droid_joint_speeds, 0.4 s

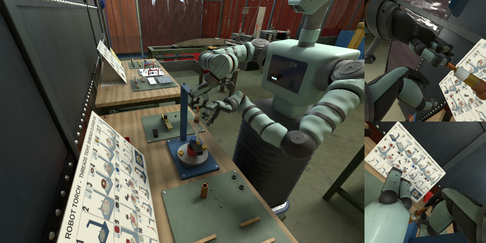R joints 84 25 -61 94 88 -124 129, 521 14 286, 1 0 -100, 99 -17 1, 0, tips 14 29 90, 16 46 91, 6 36 54. L joints 56 26 -67 111 24 -152 144, 515 97 284, 75 37 -55, -49 -25 -84, 35, tips 13 -16 105, 20 -63 105, 5 -63 105. Torso joints 286. Base. Camera 781 569 624, -28 -79 -55, -95 32 1

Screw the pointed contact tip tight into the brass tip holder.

[0.46, -0.18, -0.48, -0.44, 0.79, -0.41, 1.32, 1.00, 0.000, 0.000, 0.000, 0.000, 0.000, 0.000, 0.000, 0.002, -0.002, 0.00, 0.00, 0.00, 0.00, 0.00, 0.00, 0.00, 0.57, 0.000, 0.000, 0.000, 0.000, 0.000, 0.000, 0.000, 0.000, 0.000, -0.001, 0.000, 0.000, 0.000]
